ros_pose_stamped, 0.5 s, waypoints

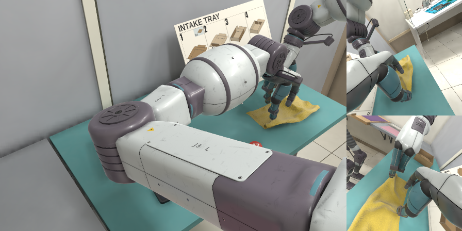R 594 -388 55, -11 0 -99, 14 99 -2, 43, tips 21 15 153, 21 102 155, 9 54 93. L 523 -299 86, -4 0 -100, -6 100 0, 44, tips 21 -14 153, 22 -102 154, 9 -55 92. Base. Camera 164 459 710, 58 -50 -65, -66 -75 -1
right_pose: {position: {x: 0.5937, y: -0.3883, z: 0.0554}, orientation: {x: -0.070, y: -0.996, z: 0.006, w: 0.054}}
right_gripper: {position: 0.0431}
right_thumb: {thumb_x: 0.0210, thumb_y: 0.0145, thumb_z: 0.1531}
right_index: {index_x: 0.0214, index_y: 0.1017, index_z: 0.1547}
right_middle: {middle_x: 0.0088, middle_y: 0.0543, middle_z: 0.0928}
left_pose: {position: {x: 0.5233, y: -0.2994, z: 0.0859}, orientation: {x: 0.028, y: -0.999, z: 0.000, w: 0.022}}
left_gripper: {position: 0.0437}
left_thumb: {thumb_x: 0.0213, thumb_y: -0.0141, thumb_z: 0.1532}
left_index: {index_x: 0.0216, index_y: -0.1017, index_z: 0.1544}
left_middle: {middle_x: 0.0089, middle_y: -0.0547, middle_z: 0.0925}
base: {forward: 0.0000, left: 0.0000, turn_left: 0.000}

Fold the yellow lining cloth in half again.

right_pose: {position: {x: 0.5926, y: -0.3886, z: 0.0562}, orientation: {x: -0.071, y: -0.996, z: 0.004, w: 0.052}}
right_gripper: {position: 0.0439}
right_thumb: {thumb_x: 0.0212, thumb_y: 0.0139, thumb_z: 0.1531}
right_index: {index_x: 0.0214, index_y: 0.1021, index_z: 0.1547}
right_middle: {middle_x: 0.0088, middle_y: 0.0545, middle_z: 0.0924}
left_pose: {position: {x: 0.5186, y: -0.3659, z: 0.0627}, orientation: {x: -0.053, y: -0.998, z: 0.002, w: -0.037}}
left_gripper: {position: 0.0441}
left_thumb: {thumb_x: 0.0213, thumb_y: -0.0133, thumb_z: 0.1532}
left_middle: {middle_x: 0.0088, middle_y: -0.0541, middle_z: 0.0922}
base: {forward: -0.0001, left: 0.0000, turn_left: 0.000}
